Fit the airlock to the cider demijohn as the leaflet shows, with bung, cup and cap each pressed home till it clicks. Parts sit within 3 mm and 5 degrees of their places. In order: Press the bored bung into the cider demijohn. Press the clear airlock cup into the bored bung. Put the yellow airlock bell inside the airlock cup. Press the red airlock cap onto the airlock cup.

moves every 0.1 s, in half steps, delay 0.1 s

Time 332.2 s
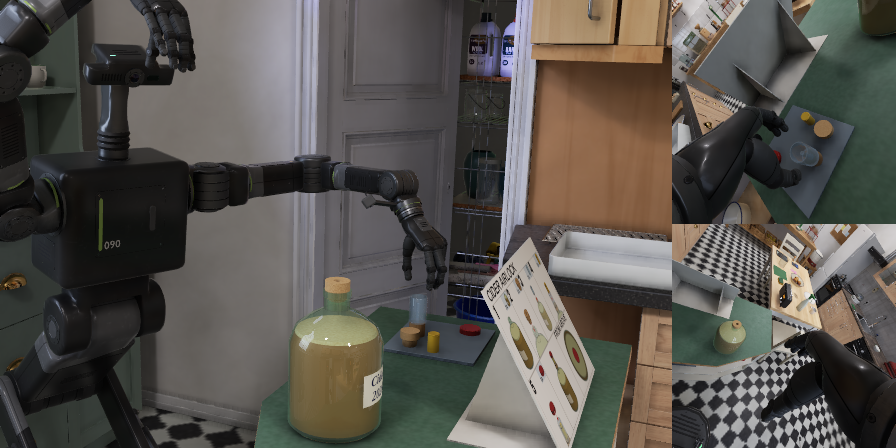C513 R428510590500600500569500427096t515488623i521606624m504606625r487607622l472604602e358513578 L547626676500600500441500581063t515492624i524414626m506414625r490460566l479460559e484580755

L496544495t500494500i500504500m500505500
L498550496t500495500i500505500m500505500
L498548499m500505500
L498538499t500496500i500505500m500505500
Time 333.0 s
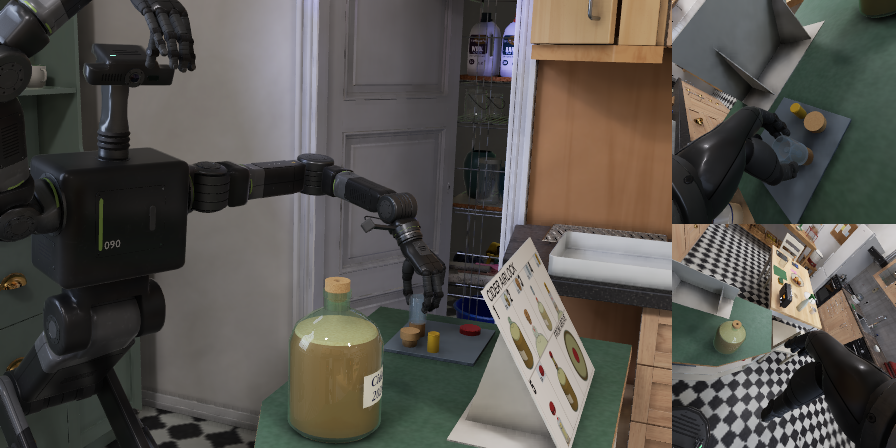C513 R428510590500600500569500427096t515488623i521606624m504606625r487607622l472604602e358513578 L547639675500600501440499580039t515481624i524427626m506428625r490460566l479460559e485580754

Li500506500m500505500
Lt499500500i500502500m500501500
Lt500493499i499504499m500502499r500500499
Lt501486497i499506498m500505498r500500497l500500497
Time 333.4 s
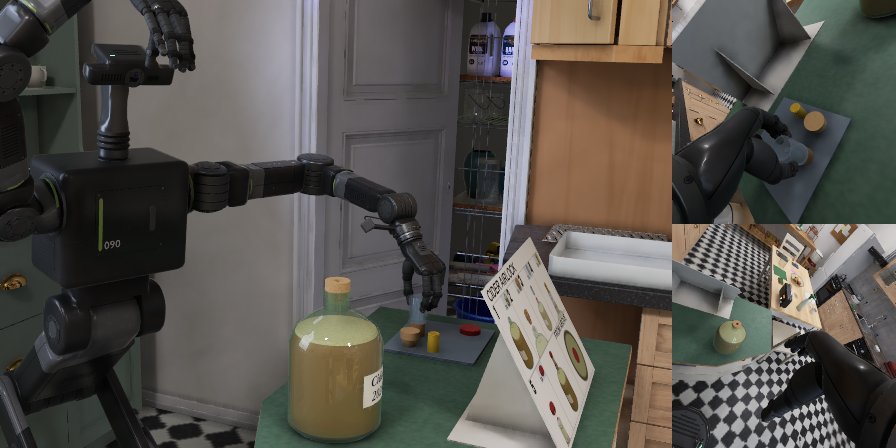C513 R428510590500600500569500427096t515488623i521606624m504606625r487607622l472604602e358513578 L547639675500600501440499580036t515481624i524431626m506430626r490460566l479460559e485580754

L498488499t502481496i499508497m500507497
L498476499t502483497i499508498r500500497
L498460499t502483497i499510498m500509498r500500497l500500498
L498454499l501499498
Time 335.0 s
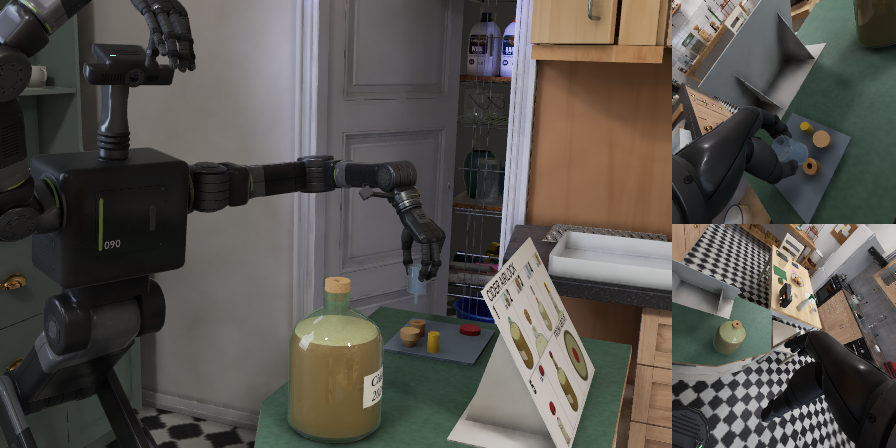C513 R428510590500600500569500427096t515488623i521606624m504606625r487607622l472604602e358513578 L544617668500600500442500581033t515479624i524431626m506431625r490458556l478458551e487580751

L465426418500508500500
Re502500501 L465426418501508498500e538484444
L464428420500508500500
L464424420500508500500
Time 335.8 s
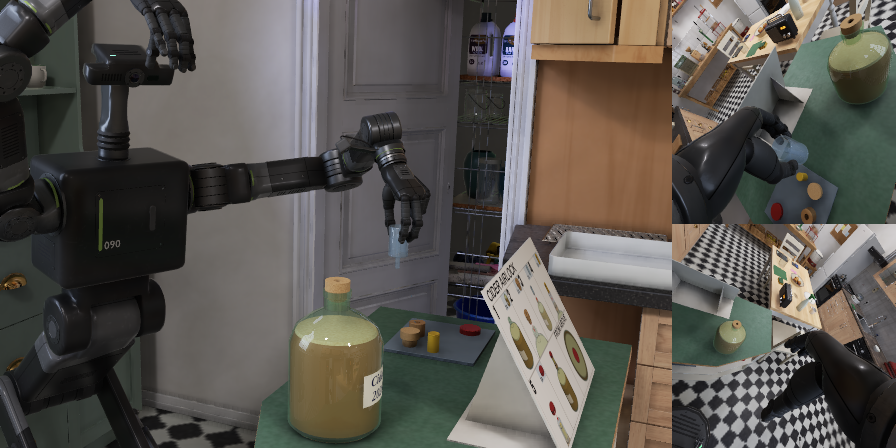C513 R428510589500600500569500427096t515488623i521606624m504606625r487607622l472604602e358513578 L530588634500600500451499587033t515479624i524431626m506431625r490458556l478458551e502572724

L460444411500508500500e518462415
L457448409500508500500e511464416
L456456406498510499500e507466411
L455460403498510499500e501466408
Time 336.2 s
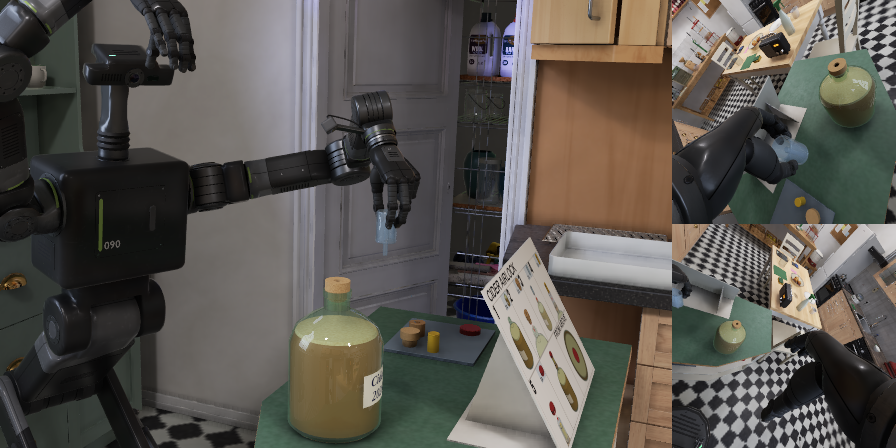C513 R428510589500600500569500427096t515488623i521606624m504606625r487607622l472604602e358513578 L523579618499600501456499590033t515479624i524431626m506431625r490458556l478458551e505566711

L454468401498510499500e496470409
L454474401498508499500
L453482400500508500500
L451486399500510500500
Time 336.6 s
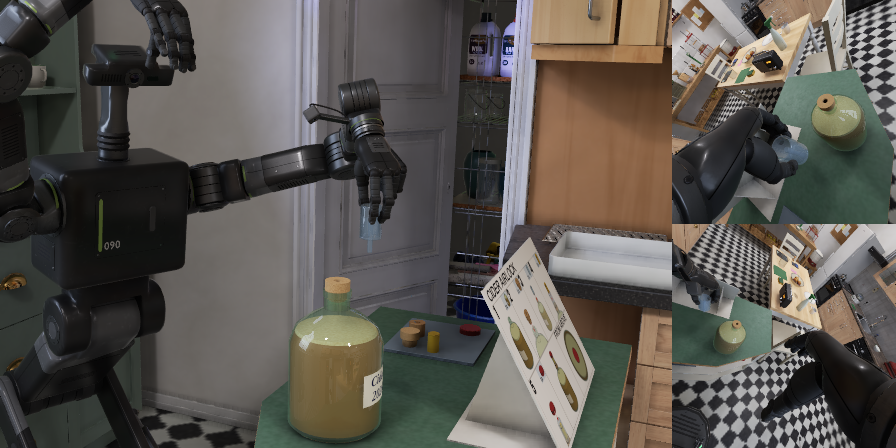C513 R428510589500600500569500427096t515488623i521606624m504606625r487607622l472604602e359513578 L514574597500600500462499592033t515479624i524431626m506431625r490458556l478458551e505560692

L453490400499510497500
L454492401499510497500
L458494410498508499500e466484417
L463498425498506499500e467486434
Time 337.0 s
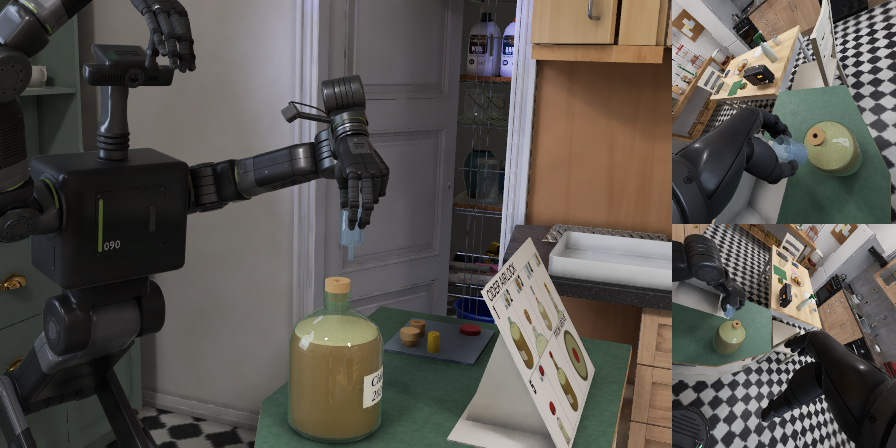C513 R428510589500600500569500427096t515488623i521606624m504606625r487607622l472604602e359513578 L505572576500600501469499595033t515479624i524431626m506431625r490458556l478458551e499556672

L475508452498504499500
L487520476
L497514493
hold
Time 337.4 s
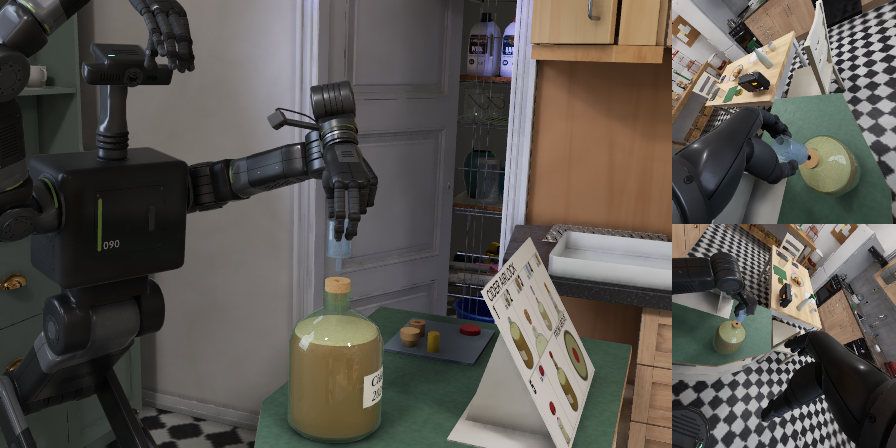C513 R428510589500600500569500427096t515488623i521606624m504606625r487607622l472604602e358512578 L501575567500600501471499596033t515479624i524431626m506431625r490458556l478458551e495556662

hold
hold
L497498501
hold
hold
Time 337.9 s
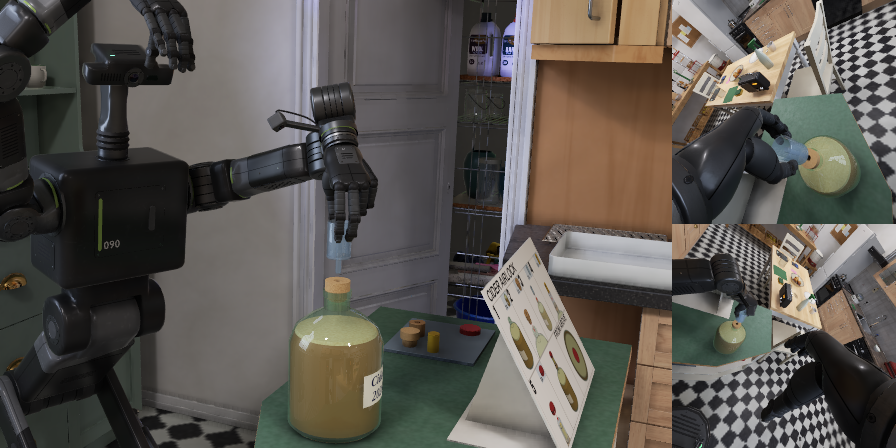C513 R428510589500600500569500427096t515488623i521606624m504606625r487607622l472604602e358512578 L501575567500600500471500596033t515479624i524431626m506431625r490458556l478458551e495556662

L498500503
hold
hold
hold
L500506504
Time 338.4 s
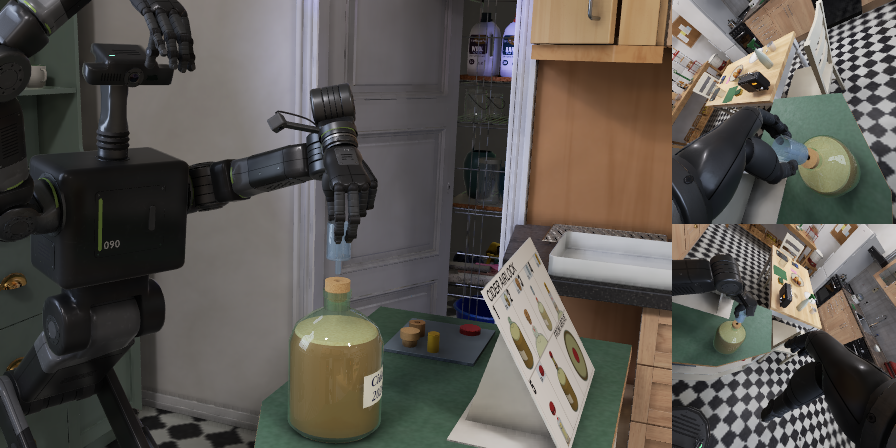C513 R428510589500600500569500427096t515488623i521606624m504606625r487607622l472604602e358512578 L501575567500600500471500596033t515479624i524431626m506431625r490458556l478458551e495556662

L500514504
L500520504
L498522503
L497524501
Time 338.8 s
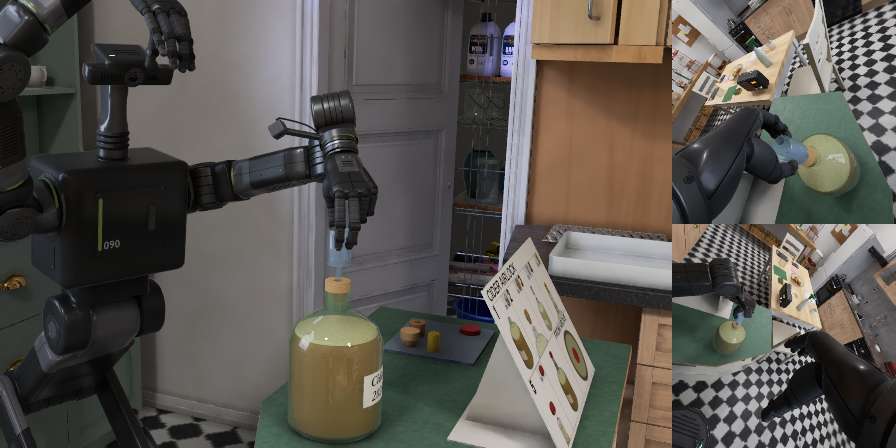C513 R428510589500600500569500427096t515488623i521606624m504606625r487607622l472604602e358512578 L501579568500600500471500596033t515479624i524431626m506431625r490458556l478458551e497558664

L497524501
L497522501
L499518502
L499510502
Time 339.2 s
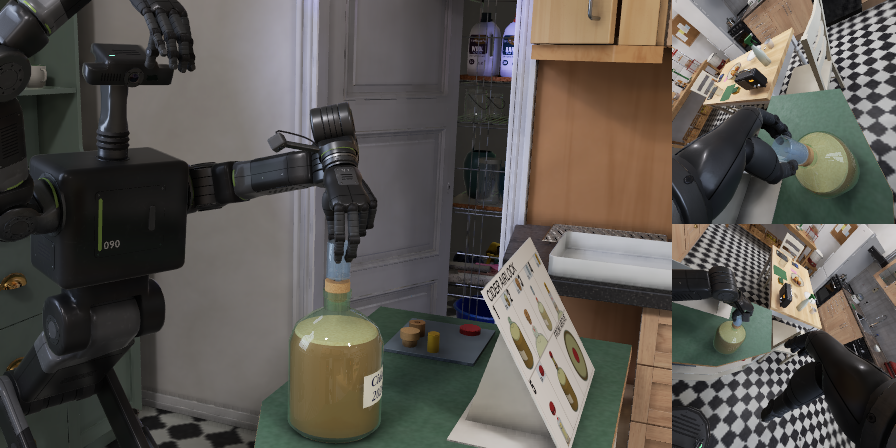C513 R428510589500600500569500427096t515488623i521606624m504606625r487607622l472604602e358512578 L501584567500600501471500596033t515479624i524431626m506431625r490458556l478458551e498561664

hold
L499502502
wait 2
L499504502t503471491i498514496m500513495r500499500
L499506502t505458483i497521493m499519492
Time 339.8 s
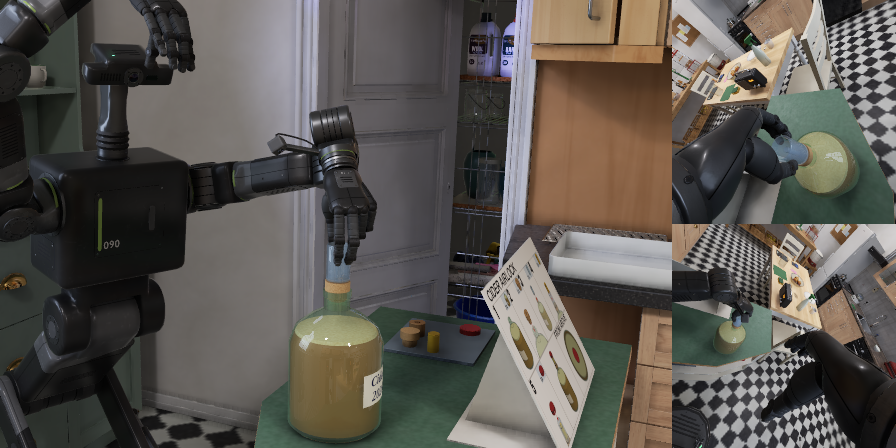C513 R428510589500600500569500427096t515488623i521606624m504606625r487607622l472604602e358512578 L501585568500600500471500596032t515479624i524431626m506432625r490458556l478458551e498561665

L499512502t505458482i497522492m499520491
L500516500t505457482i496523492m499521491
L500522500
L500528500
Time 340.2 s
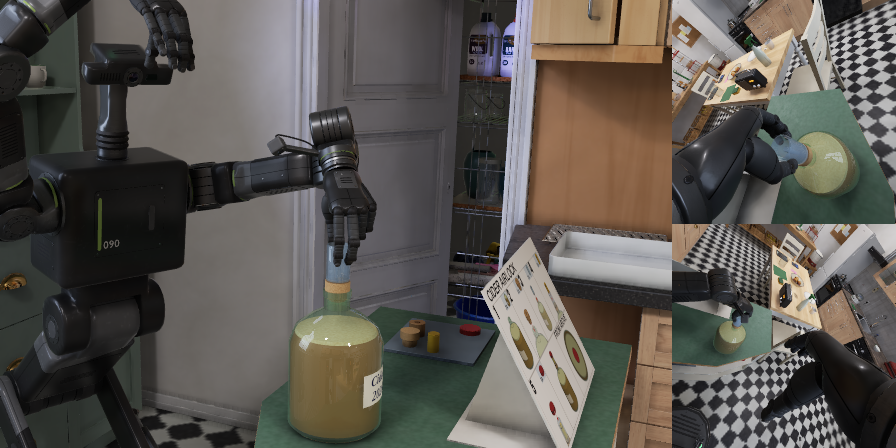C513 R428510590500600500569500427096t515488623i521606624m504606625r487607622l472604602e358512578 L501585568500600499471501596031t515478624i523432625m505432625r490457556l478458551e498562665

L500532500
L503532499
L503532499
hold
hold
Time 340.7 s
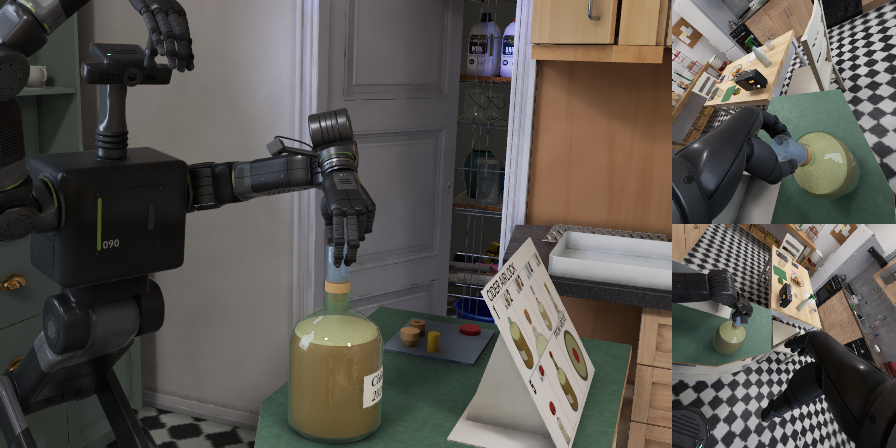C513 R427510590500600500569500427096t515488623i521606624m504606625r487607622l472604602e358512578 L501585568501600499471501596031t515477624i523432625m505432625r490457556l478458551e499563665

L503520499
L503508499
L503500499
L502494501502500501500
L502492501
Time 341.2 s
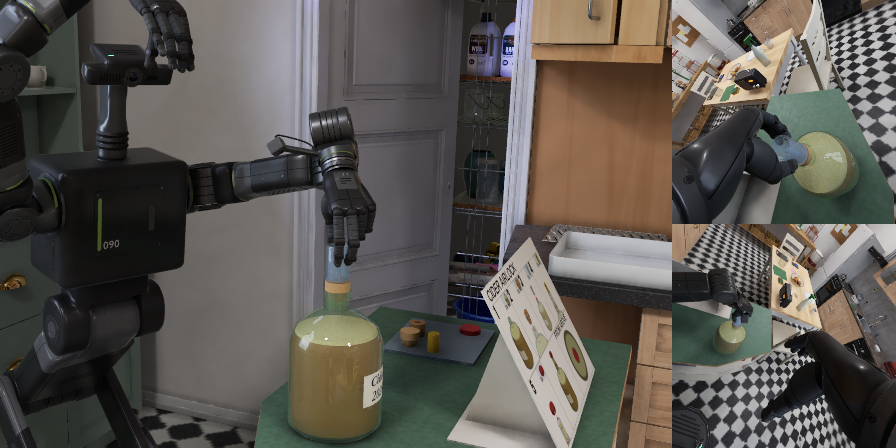C513 R428510589500600500569500427096t515488623i521606624m504606625r487607622l472604602e358513578 L501585567500600500471500596031t516478624i523432625m505432625r490457556l478458551e498562664

L500490500
hold
hold
L499494502t501477494i499512497m500510497
L499498502t499500500i500501500m500501500e500490504
